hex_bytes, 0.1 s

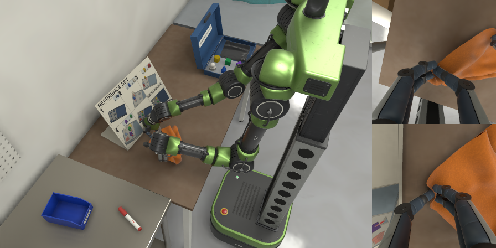R -185 1345 978, 0 100 0, 97 0 -25, 0, tips 0 -8 146, 12 5 147, -12 6 147. L -113 1265 798, 0 100 0, 2 0 100, 0, tips 0 7 144, 12 -2 146, -12 -4 146. Base. Camera 1363, -1 78 62, 100 1 0

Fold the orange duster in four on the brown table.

800800800800800800FFF800800800800800800800800800800800800800800800FFF800800800800800800800800800800800800
